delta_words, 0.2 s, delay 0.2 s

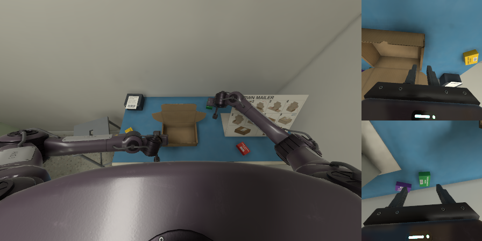R 228 679 490, 8 87 48, -99 0 17, 76. L -120 663 254, 0 85 53, -100 0 -1, 26. Base. Camera 797, 0 88 48, 100 0 0

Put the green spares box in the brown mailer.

R left 3 down 38 away 42 tipaway 3 cw 3 L right 0 B500500500
